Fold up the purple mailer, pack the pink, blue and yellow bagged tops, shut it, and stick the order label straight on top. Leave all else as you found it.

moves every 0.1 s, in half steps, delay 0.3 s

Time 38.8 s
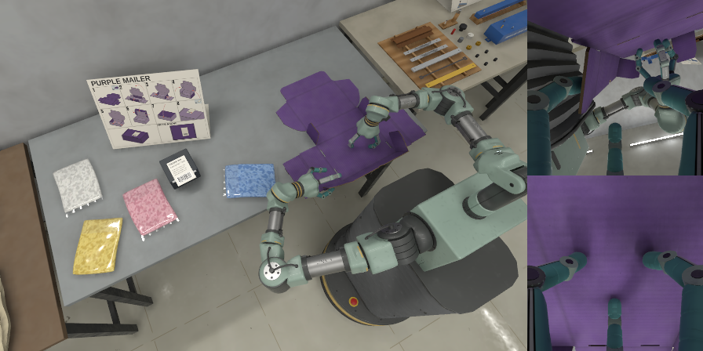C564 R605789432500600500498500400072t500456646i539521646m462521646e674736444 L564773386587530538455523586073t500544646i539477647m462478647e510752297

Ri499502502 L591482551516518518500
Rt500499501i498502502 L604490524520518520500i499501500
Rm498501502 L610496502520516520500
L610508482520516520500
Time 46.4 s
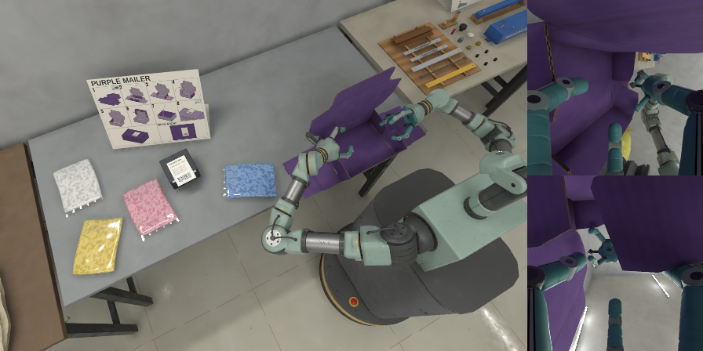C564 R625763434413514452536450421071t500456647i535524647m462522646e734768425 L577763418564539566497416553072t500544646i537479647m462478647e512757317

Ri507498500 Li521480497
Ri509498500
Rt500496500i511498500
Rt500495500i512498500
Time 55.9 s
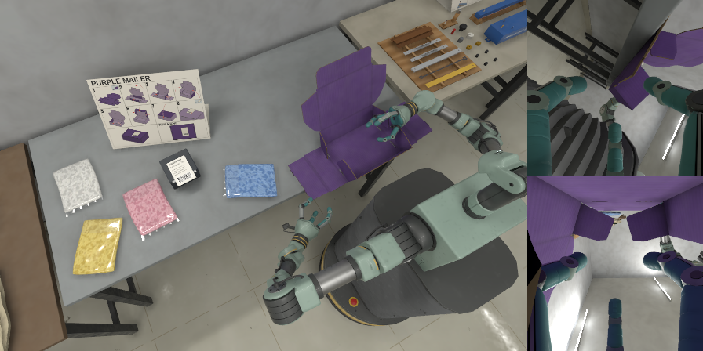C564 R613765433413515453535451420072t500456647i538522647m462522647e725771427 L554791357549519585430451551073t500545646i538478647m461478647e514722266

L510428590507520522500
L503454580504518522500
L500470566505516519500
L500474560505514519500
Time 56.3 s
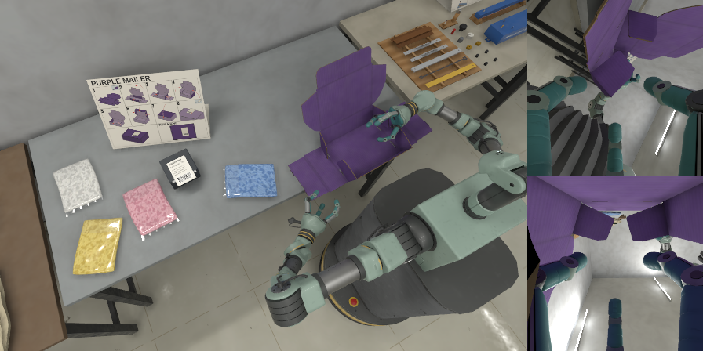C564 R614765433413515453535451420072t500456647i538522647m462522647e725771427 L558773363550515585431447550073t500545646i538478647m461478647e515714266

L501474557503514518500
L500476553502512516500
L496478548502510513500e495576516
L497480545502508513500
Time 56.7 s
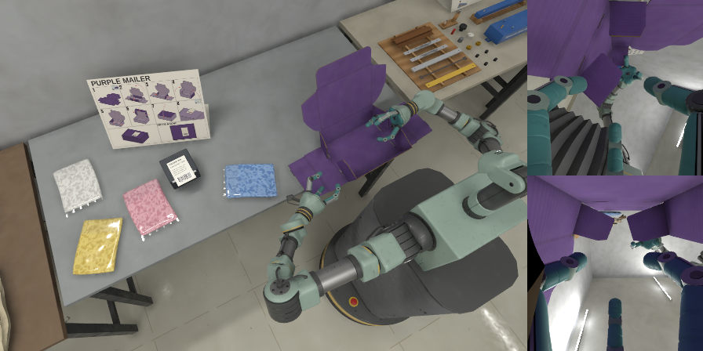C564 R614765433413515453535451420072t500456647i538522647m462522647e725771427 L559767376557519580444438555073t500545646i538478647m461478647e513723269

L498480544501510514500
L501482544501510514500
L502482546501510514500
L501474567503516520500e487564582
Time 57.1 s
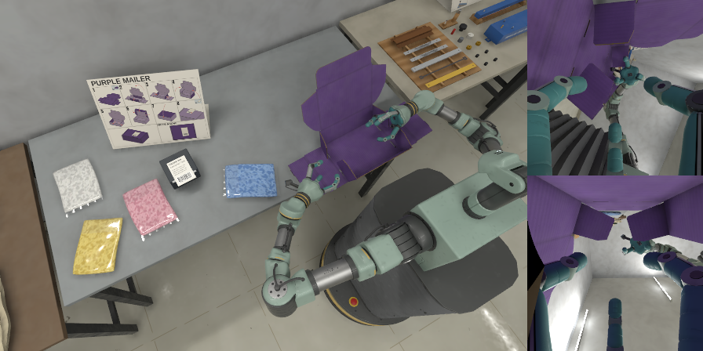C564 R614765433413515453535451420072t500456647i538522647m462522647e725771427 L558764385561523576454433557073t500545646i538478647m461478647e512735273

L500464593505522529500e487578622
L503460613503524533500e490570658
L515460622503522533500
L536468613501518524500
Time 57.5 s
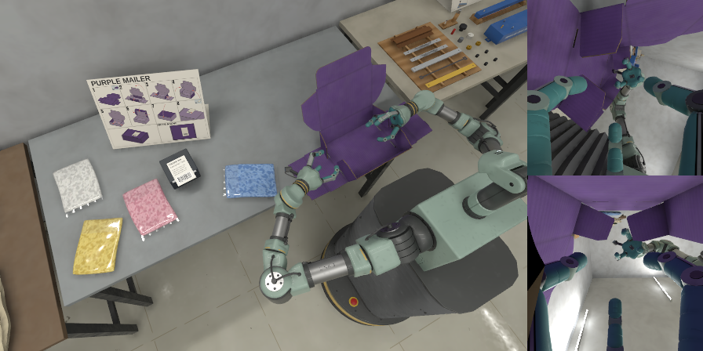C564 R614765433413515453535451420072t500456647i538522647m462522647e725771427 L558760395565528571466427560073t500545646i538478647m461478647e510746287

L558482596498512514500
L567502565
L557522529
L544532499504500502500
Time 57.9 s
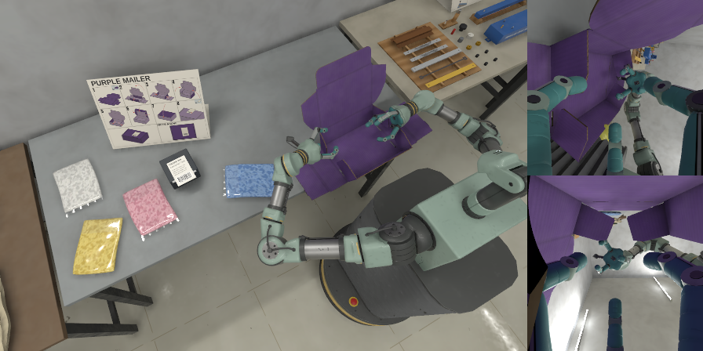C564 R613765433413515453535451420072t500456647i538522647m462522647e725771427 L562754416568539562488423562073t500545646i538478647m461478647e510751316

L540530483508498504500
R500486497 L542526476510498507500
R503460498 L546526475510498507500i503495500
R521444494 L543528475510498507500i505492500
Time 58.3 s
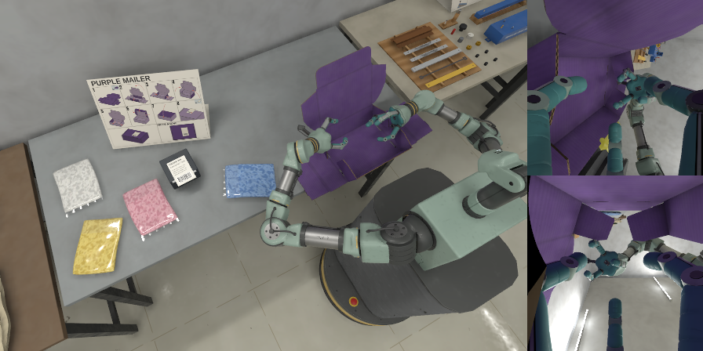C564 R614765433413515453535451420072t500456647i538522647m462522647e725771427 L572758422568540561490422562071t500545646i537481647m461478647e512754321

R552452489500498500500 L533532477509498506500i505491500
R582472483 L521530481i507490500
R597486479500496500500 L510522487503500500500i508489501
R585490483 L504512495i511488501
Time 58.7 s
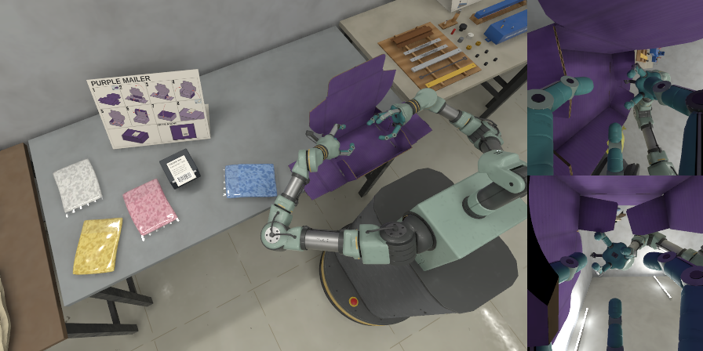C564 R616759432413514453535450421072t500456647i538522647m462522647e728768428 L579762418565540565494418556069t500545646i534484646m461478647e512757317

R552494489 Li512485501
Li513484501
Li513483501
Li514481501
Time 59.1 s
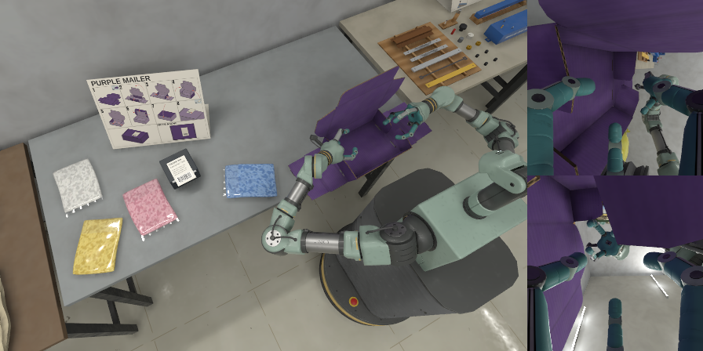C564 R631757429414514451536450421072t500456647i538522647m462522647e741764423 L581764416564539567495416553068t500545646i533485645m461478647e512758316

Li515480501
R499498498 Li516479501
Li517478500
R498496497 Li517478500
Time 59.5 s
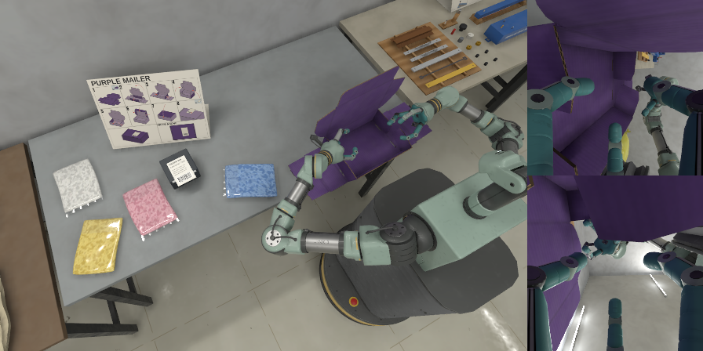C564 R632757429414514451537450421072t500456647i538522647m462522647e742764422 L581764416564539567495416553068t500545646i534484646m461478647e512758316

Li518477499
Li519477499
Li519476499
Li520476498
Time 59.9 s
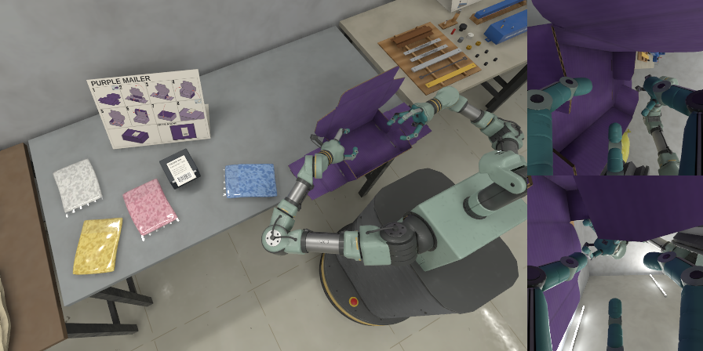C564 R632756429414514451537450421072t500456647i538522647m462522647e741764422 L581763416564539567496415553070t500545646i535482647m461478647e512758316

Li520476498
R500500500
R499516508 Li520476497
R498532517 Li521475497
R488540527
R478534534 Li521475497
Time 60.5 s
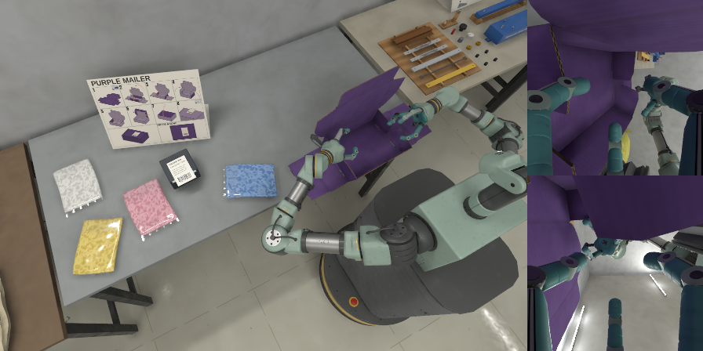C564 R632756429414514451537450421072t500456647i538522647m462522647e741764422 L581763416563539567496415553071t500545646i536480647m461478647e512758316

R471528535 Li521475497
R473528531 Li522475496
R480530517i502498500
R488530507
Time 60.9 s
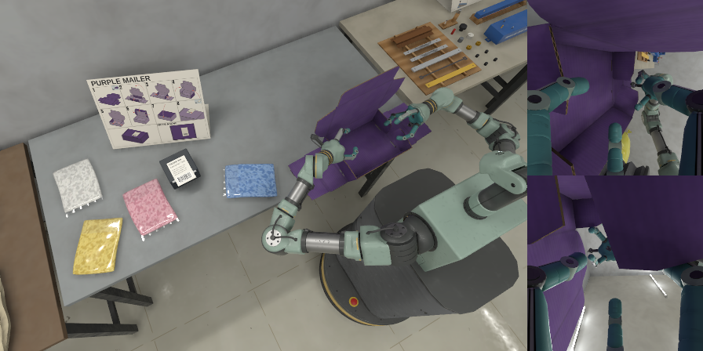C564 R630763434414514451537450421072t500456647i537523647m462522647e736767424 L581763416563539567496415553071t500545646i536479647m461478647e512758316

R494526499i506498500 Li523475496
Ri508498499 Li522475496
Rt500495500i510499499
Rt500494500i511499500
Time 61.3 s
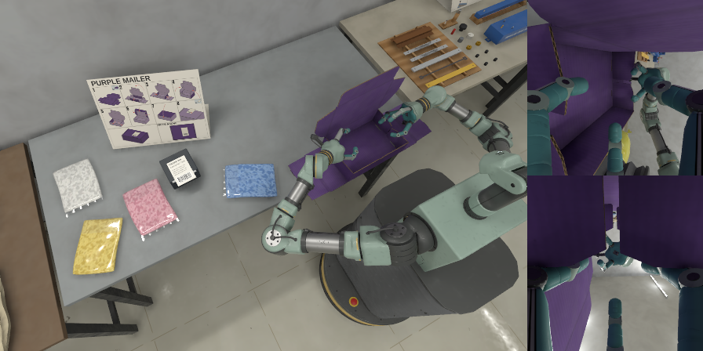C564 R627766437414515451537451421067t500459647i532523647m462522647e733768425 L581763416563539567496415553073t500545646i538478647m461478647e512758317

Ri513499500
Rt500493500i514499500 Li521476497
Rt500492500i515499500
Rt500491500i517499500 L497518500
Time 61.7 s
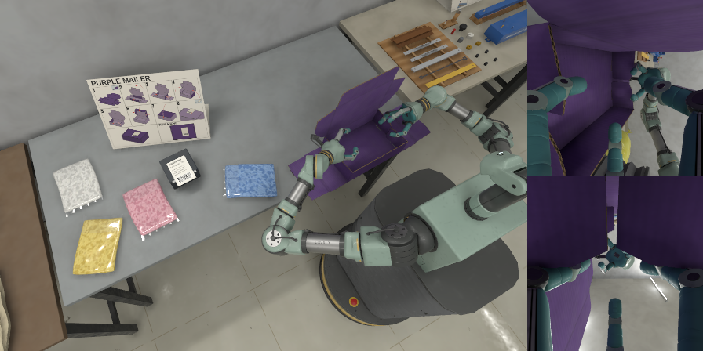C564 R627766437414516452536452420066t500459646i531523646m462522647e733767425 L581763416563539567496415553073t500545646i538478647m461478647e512758317

R497524500i518499500 L492492493
R497528500t500491500i519499499 L484464482i520476497
Ri519499499 L467450447
Rt500491500i520498499 L448456409498500494500i508487497
Rt500490500i520498499 L443478382498494487500i496504500
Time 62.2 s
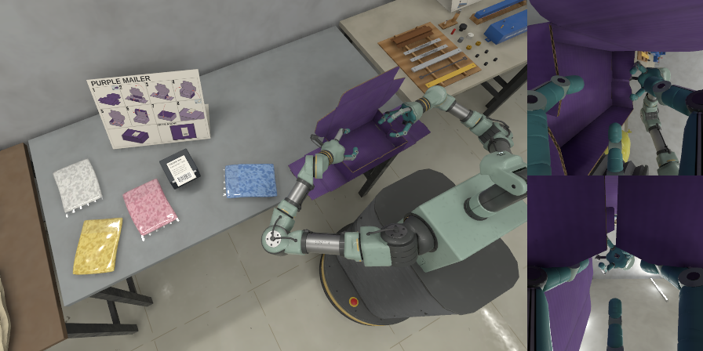C564 R627766437414516451536451420069t500458646i534523647m462522647e733767425 L580760414563539567496416554083t500545646i548467647m461478647e511756316

Ri520497499 L448502379496488478500i484517502
Rt500490500 L465516401493484475500i483520502
Ri520497498 L478518434496486478500i488516501e511438399
Ri521497498 L491516462497490482500i494509500e507452437
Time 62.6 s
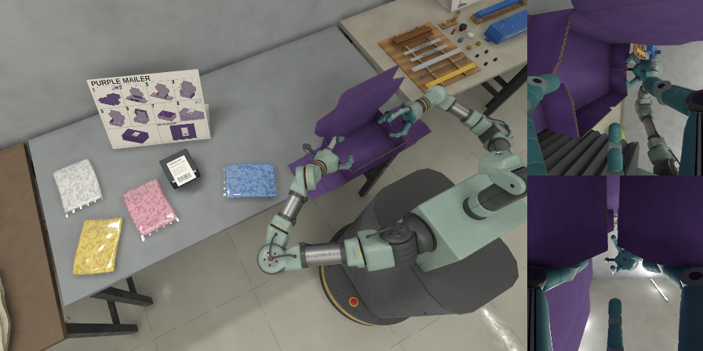C564 R627766437414517452535452420071t500457647i536523647m462522647e734767426 L571756396564536568488417555086t500545646i551462646m461478647e509747292

L494518472496492485500e506460455
L495518474496492485500
Ri521497498 L495518471496490485500
Ri522497498 L495516471496490485500
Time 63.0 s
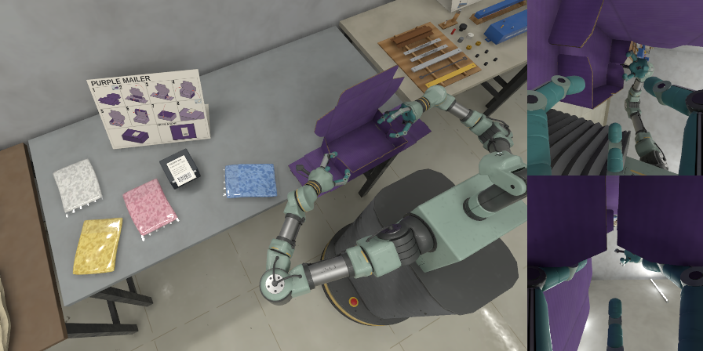C564 R627766437414517451536451420071t500456647i536522647m462522647e733767426 L567759386562530572474421555074t500545646i539477646m461478647e511737277

L495516471496492485500
Rt500492499 L495518471496492485500
Ri522497497 L495518471496490485500
Ri522497497 L494518469496490485500
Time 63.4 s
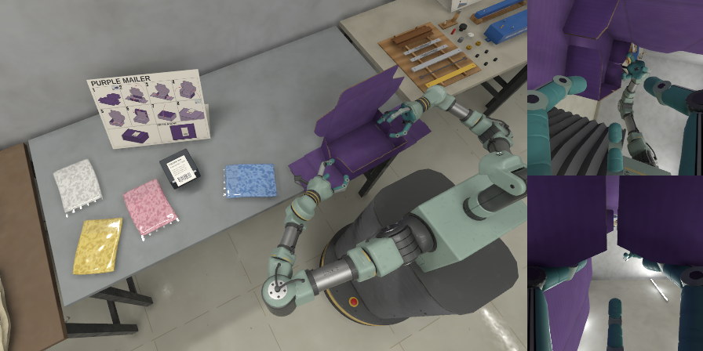C564 R627765437414517451535451420072t500455647i537522647m462522647e733767426 L566762380560526575463425555073t500545646i539478646m461478647e512730271

L493518470496490485500
Ri523498498 L493518470498490484500
L493518470498488484500
Rt500492500 L494518469496488485500
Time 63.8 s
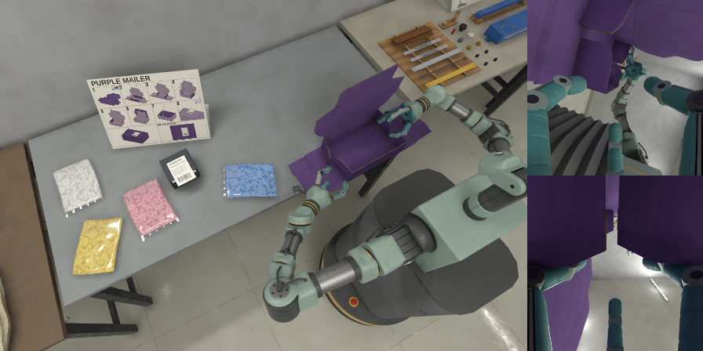C564 R627765437414517451535451420072t500455646i537522646m462522647e733767426 L564766374558522578453431555073t500545646i539478646m461478647e513722268

Ri522497497 L493518468496490485500
L490534447493484475500
L484558422491476462500
R502532499t500493500 L484588419491474462500
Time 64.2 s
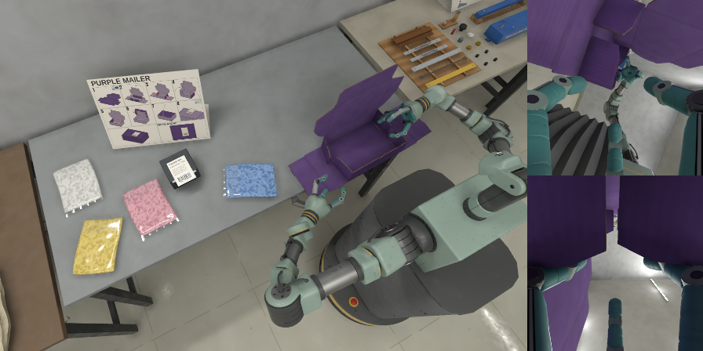C564 R627765437414517451535451420073t500455646i538522647m462522647e733767426 L563769369554518582443437552073t500545646i539478646m461478647e515718266

L490608440494480469500
L503620470497488482500
L508624491
Rt500494500 L507602512
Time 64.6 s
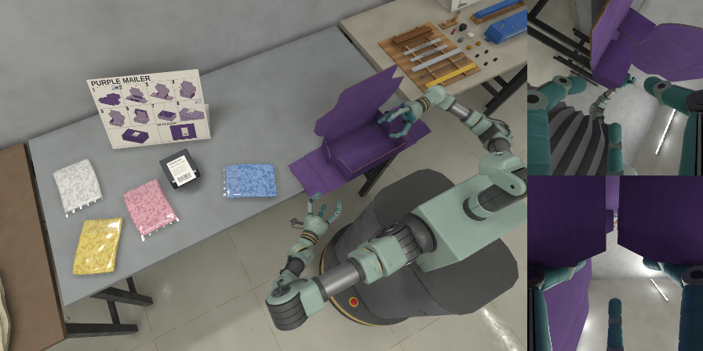C564 R627765437414517451535451420073t500455647i538522647m462522647e733767426 L559783356546511588424454545073t500545646i539478646m461478647e515721264

L497566530
L490530543
Rt500494500 L485506549
L485472539496504508500
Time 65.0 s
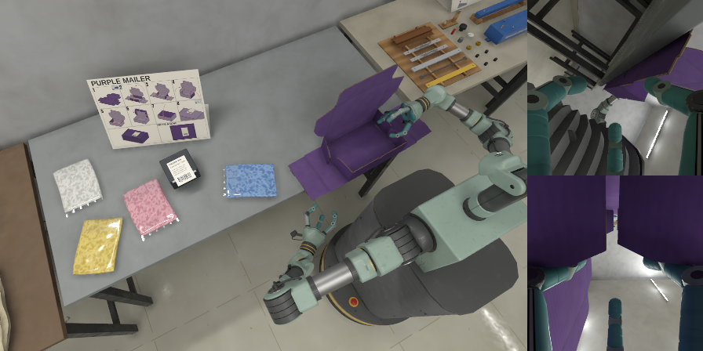C564 R627765437414517451535451420073t500455647i538522647m462522647e733767426 L560802356544509589421457544073t500545646i539478646m461478647e515739268

Rt500494500 L487432522493510518500
Ri522497497 L492402509491520527500
L499392508493532533500
L504400515496540538500
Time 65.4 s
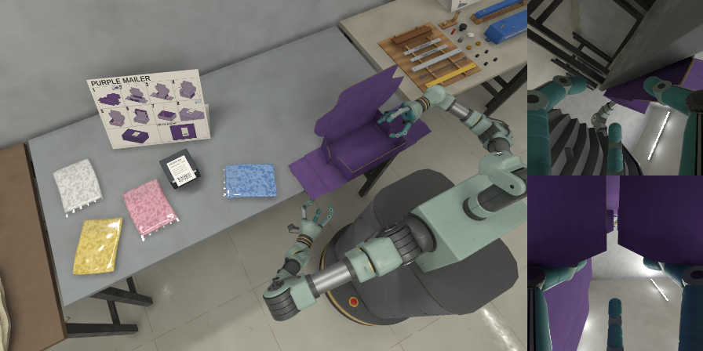C564 R626765437414517451535451420073t500456647i538522647m462522647e733767426 L557799363546513588424454546073t500545646i539478646m461478647e514738269

Ri522497498 L507412525501544542500t500500501
Rt500495500i521496498 L505438524503534533500
L504468515502520519500
Ri519494498
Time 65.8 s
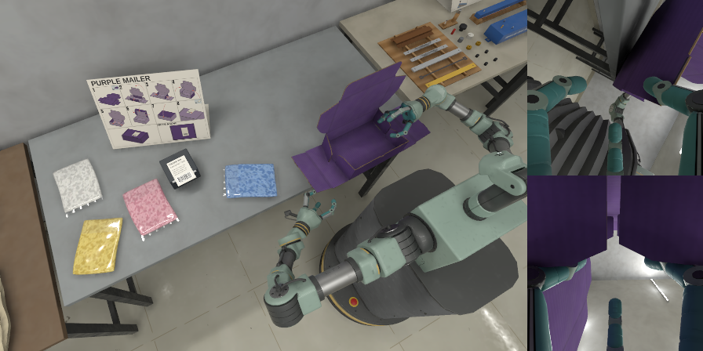C564 R627765437414518451535451420075t500455647i540524646m462522647e733767426 L557781365559527576448441562073t500544646i539478646m461478647e514722266

Ri518493498
Rt500496500i517493498
Ri516492498
R497530492i515491498 L503510498501492494500t500502500
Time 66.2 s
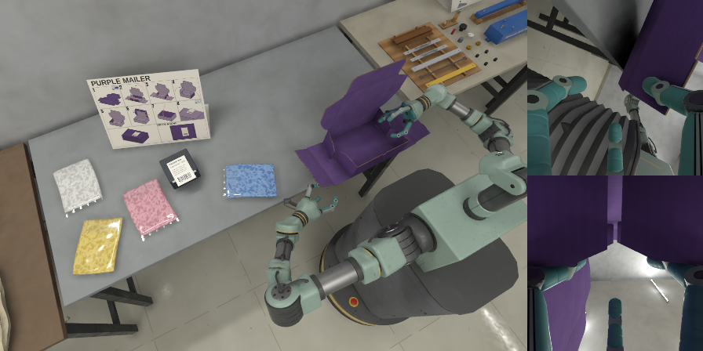C564 R627765438415518451535451420076t500455647i542525647m462522647e733766426 L558778366563532571459437565073t500543647i539478646m461478647e514721266

R496524491 L506532491500482483500
R493518490t500497500i514490498 L505552484498470474500
R489512488i513490498 L503560480498466471500
R489512488i512491498 L503556475498468474500
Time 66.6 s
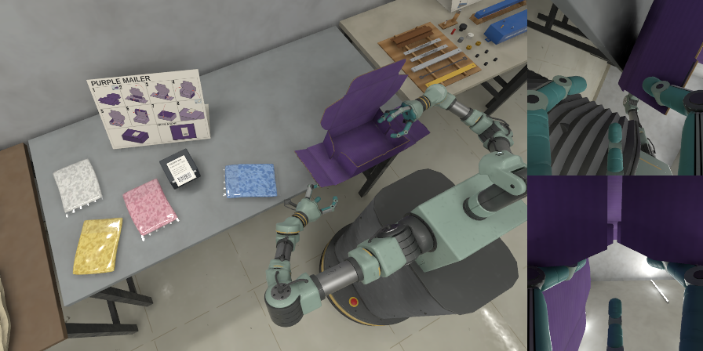C564 R627765438415518451535451420076t500455647i542524647m462522647e733766426 L558780366561529574453438563073t500544647i539478646m461478647e514722266

R489512488i510492498 L506548468499474478500
Rt500499500 L509530458499482486500
Rt500501500i507493499 L510506450501488492500
R499512496i506493499 L512458456502492493500
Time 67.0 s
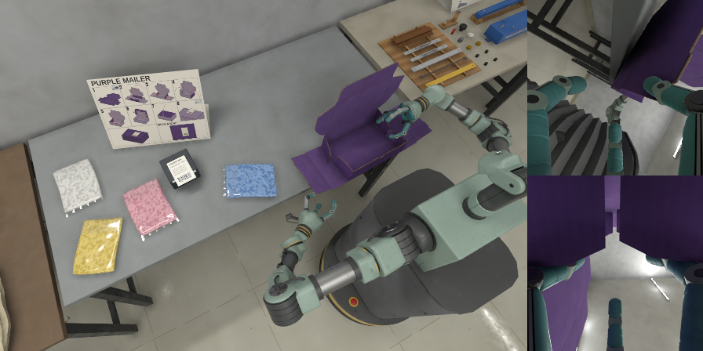C564 R625765436415517451536450421077t500453647i544521646m462522647e732767426 L558790362550520584432449553073t500545647i539478646m461478647e514727266

Rt500502500 L511406472506492491500
R500516497i505494499 L509376506509498496500t500499500
R500522497i504494500 L510374543510508507500
R500526497t500501500i504494500 L510404573510518520500
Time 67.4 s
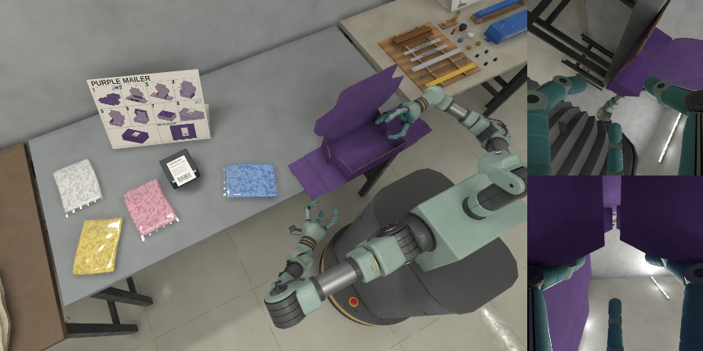C564 R624765436415516451536449422076t500454647i543521646m462522647e732768426 L559785354545516588426453547074t500545647i539478646m461478647e516719263

R499528498i505494500 L508442584510522530500
R500528500 L506472588508524534500
R500530500 L504484585508522534500
R500530500 L500488573507518530500
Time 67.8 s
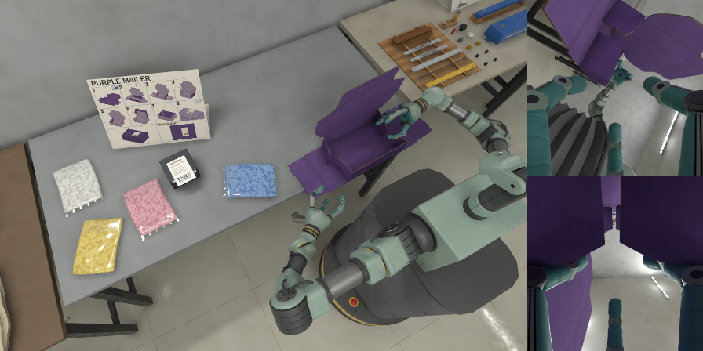C564 R625765435415516451536450421071t500457647i537522647m462522647e732768426 L561767364551515585434444550073t500544647i539478646m461478647e517713263

Rt500496500 L501488557505514524500
Ri511491499 L501490547505510519500
Rt500495500i511490499 L502490546503510518500
Rt500494500i512490499 L502492546503510518500e492564529
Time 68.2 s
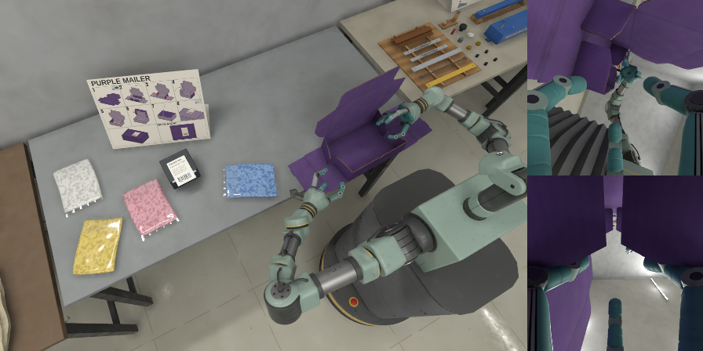C564 R624766435415517451536451421070t500459647i536524647m462522647e732768426 L562765377558522578453430554073t500544647i539478646m461478647e513723269

Ri513489499 L502492546503510518500
Rt500493499 L503492548502512519500
Ri514489499 L507492565504516525500
L506492588505522536500
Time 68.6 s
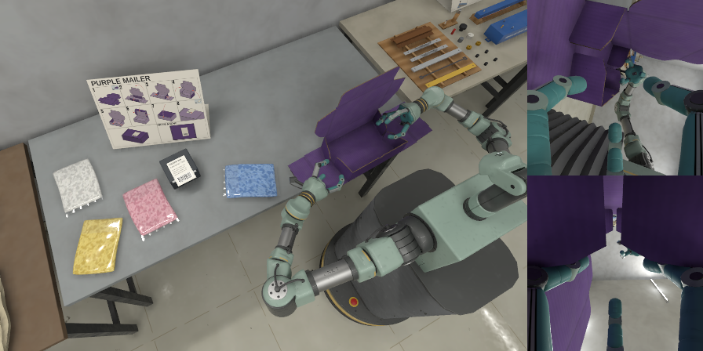C564 R624766435415517451536451421070t500458647i535524646m462522647e732768426 L562763385560526575464424555073t500544647i539478646m461478647e512735273

Rt500493500i515489499 L512498599506524538500
Rt500493500 L524518582505516529500
Rt500492501i515489499 L538536557502508516500
Ri515489499 L545540536
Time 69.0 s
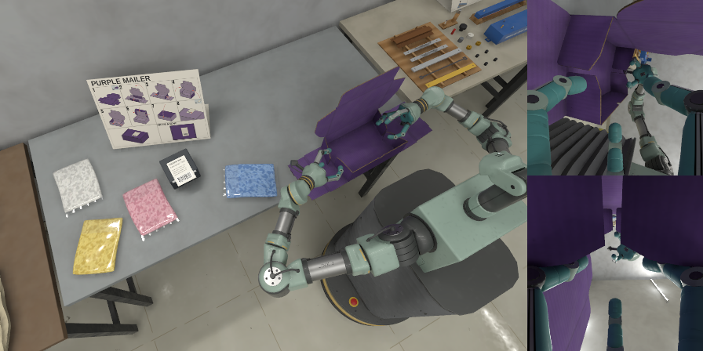C564 R624766435415517451536451421070t500457646i536523647m462522647e732768426 L564762400564537568489417555073t500544647i539478646m461478647e509745290

Ri516489498 L546528531
Rt500493500 L546514528
L545506526
L545500526
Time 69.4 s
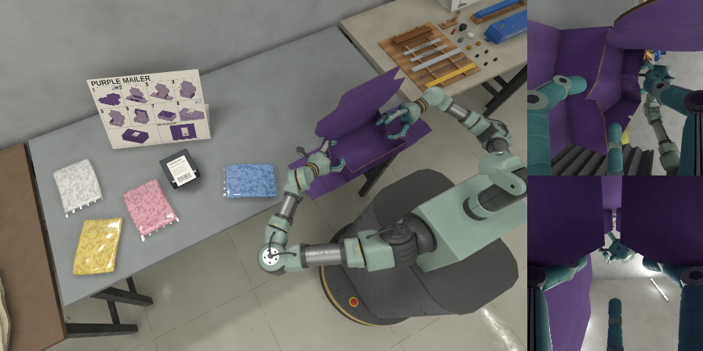C564 R624766435415517451536450421072t500456647i537522647m462522647e732768426 L570769406564539566494417555073t500544647i539478646m461478647e509752302

Ri517490498 L533496520
L498488501
L463482478
Ri518490498 L438476464
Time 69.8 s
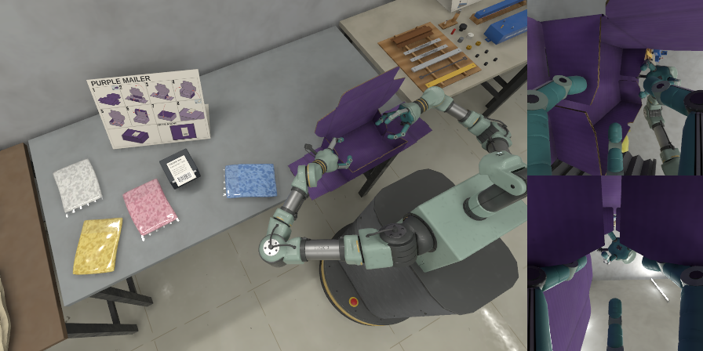C564 R624766435415517451535450421071t500455647i537522647m462522647e732768426 L578769411564539567494416555073t500544647i539478646m461478647e510754309

L441476465
Rt500494499i518491498 L461484479
Ri519491498
L498498501
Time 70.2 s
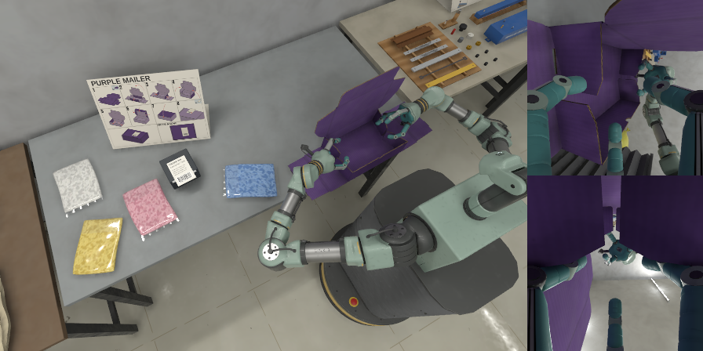C564 R624766435415517451535450421071t500456647i537521647m462522647e732768426 L569766406563539567494416555073t500544647i539478646m461478647e509750301

hold
hold
Rt500492500
Ri519492498
Ri520492498
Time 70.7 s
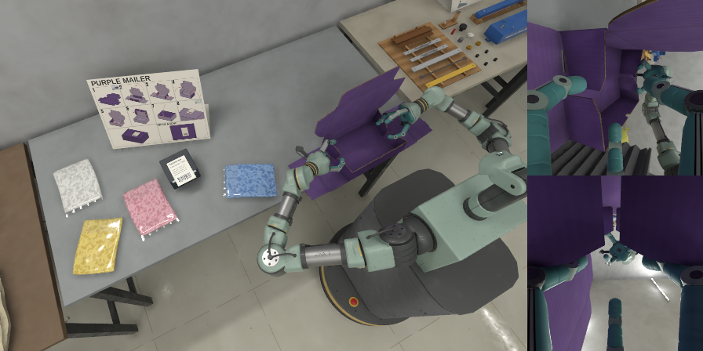C564 R624766435415517451535450421071t500457646i537521647m462522647e732768426 L567765404564539567494417555073t500544647i539478646m461478647e509749299

L501500504
Rt500492500
hold
hold
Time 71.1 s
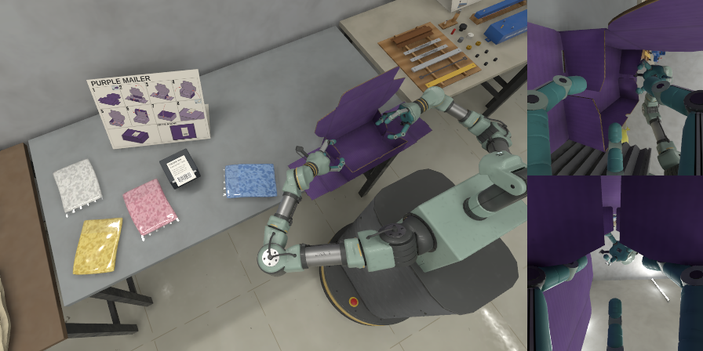C564 R624765435415517451535450421072t500456646i537522647m462522647e732768426 L567765404564539567494416555073t500544647i539478646m461478647e509749299

Ri520492498
hold
hold
hold
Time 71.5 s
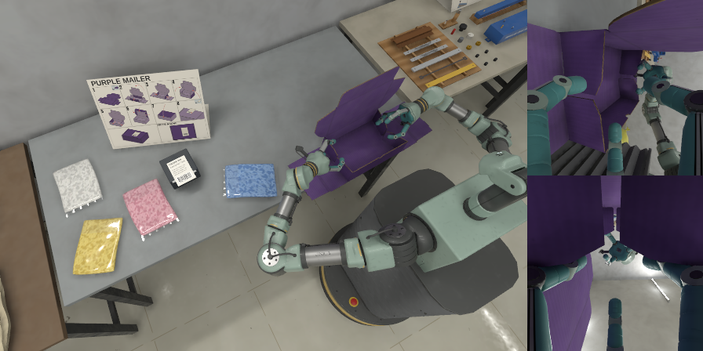C564 R624765435415517451535450421072t500456647i538522647m462522647e732768426 L567765405564539567494416555073t500544647i539478646m461478647e509749299

L498508464496490485500
L492518426494480469500
Ri519492497 L487524407492476463500
L489520423494480469500
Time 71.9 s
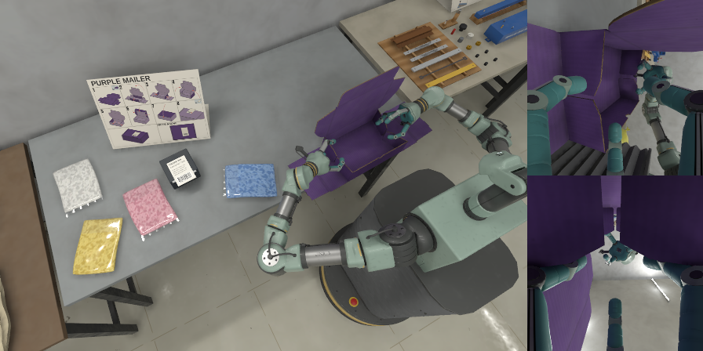C564 R624765435415517451535450421072t500456647i538522647m462522647e732768426 L567765405564539567493416555073t500544647i539478646m461478647e509749298

L492514446496486478500
L495512456495488481500
L496510458497490482500
Rt500494500 L496512458497490482500e509460458
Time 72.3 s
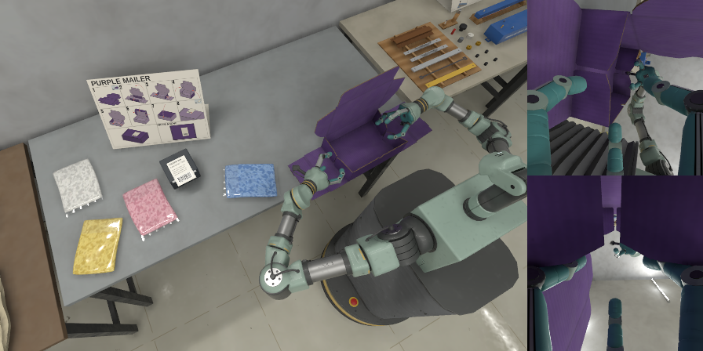C564 R624765435414517451535450421073t500455647i538522647m462522647e732768426 L565769390561529574470422555073t500544647i539478646m461478647e511743278

L497510460497490482500e506452468
Ri520493497 L497510462495490484500e501442479
L498508464495492484500
L497508467496492485500
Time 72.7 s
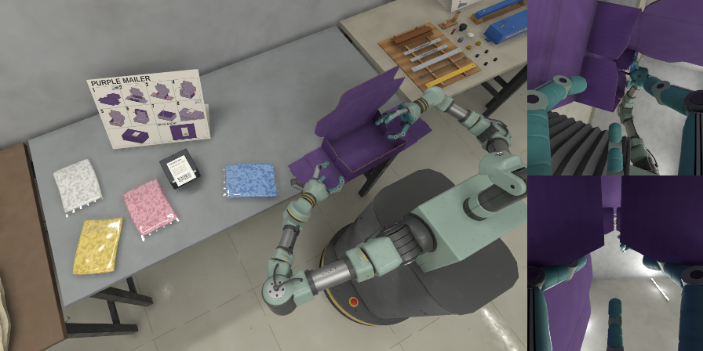C564 R624765435414517451535450421073t500455647i538522647m462522647e732767426 L563771382559524577458427554073t500544647i539478646m461478647e513736271

L497508470498490487500
L495508471498490487500e497448510
Ri521493498 L494506469498490487500
Rt500494500 L494508469498490487500
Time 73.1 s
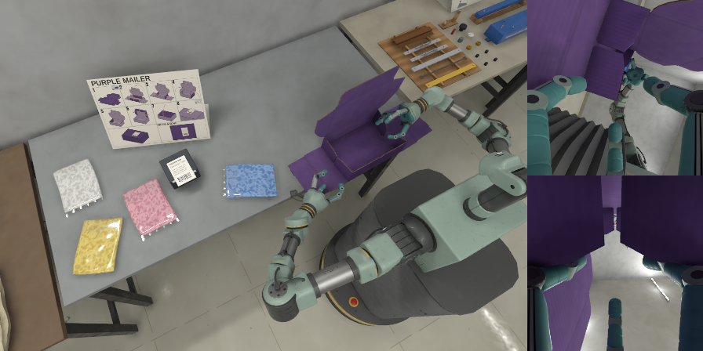C564 R624765435415517451535450421072t500455647i538522646m462522647e732768426 L563772375557520580448434554073t500544647i539478646m461478647e513725270

L494512459497488482500
L492528430494482472500
Ri520493498 L491552412493476465500
L493582425494478469500
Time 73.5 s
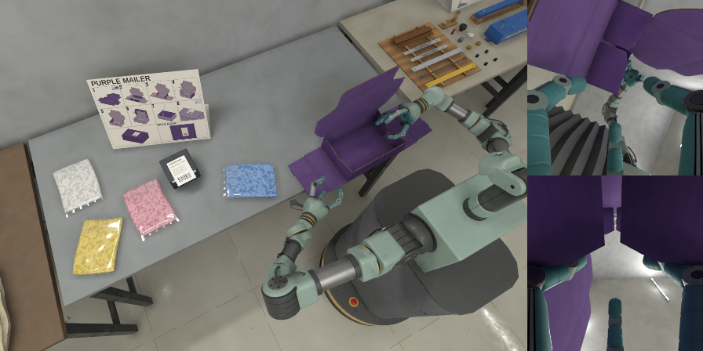C564 R624765435415517451535450421073t500455647i538522647m462522647e732768426 L561774369553517583439439551073t500544647i539478646m461478647e513718270

Rt500495499 L501604454495486481500
L508616484
L510610503
L503578523
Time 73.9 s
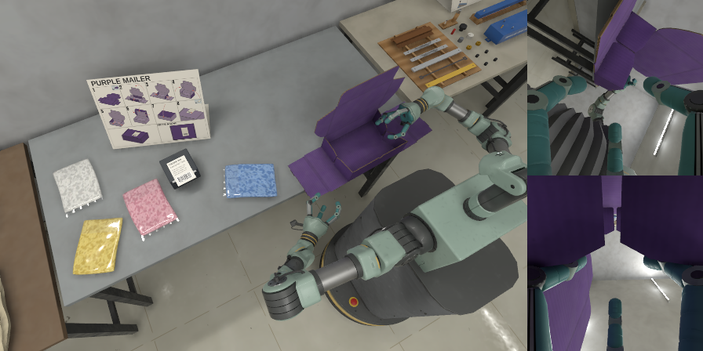C564 R624765435414517451535450421073t500455647i539522647m462522647e732768426 L559784355544510589423454544073t500544647i539478646m461478647e513724268

Rt500493500 L492540539
L485510549
L484488545497502502500
L486452528493506510500
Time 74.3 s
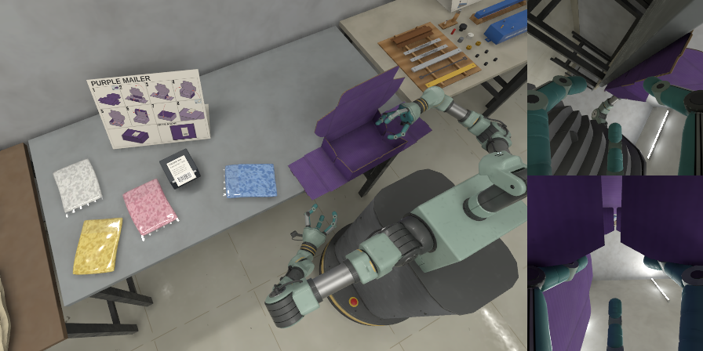C564 R624765435415517451535450421072t500457646i539522647m462522647e732768426 L560802356544510589421456543073t500544647i539478646m461478647e516742265

Ri519493498 L488418514491514522500
Rt500493501 L494396509490526530500
L500394513494536535500
L504404522500544540500
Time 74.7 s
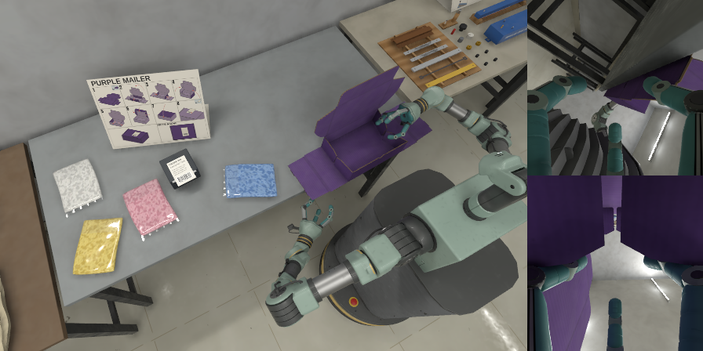C564 R624765435415517451535450421072t500456646i539522647m462522647e732768426 L557799362545513588424454546073t500544647i539478646m461478647e515735267

L507424525505542539500t500501500
Ri518492498 L507454520503528528500t500502500
Ri518492497
Rt500495499
